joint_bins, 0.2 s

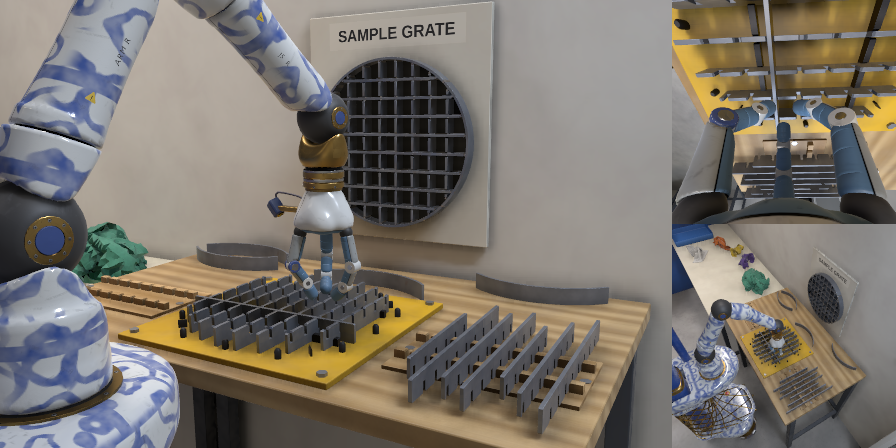R joints 12 21 -2 112 2 47 17, 464 -94 82, 0 1 -100, 85 -52 -1, 24, tips 0 -19 147, 18 10 147, -18 10 147. Torso joints 518. Base. Camera -335 -613 354, 84 52 -18, 53 -85 -2

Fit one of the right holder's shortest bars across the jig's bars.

135 137 113 113 135 134 155 41 128 128 128 128 128 128 128 128 128 128 128 128 128
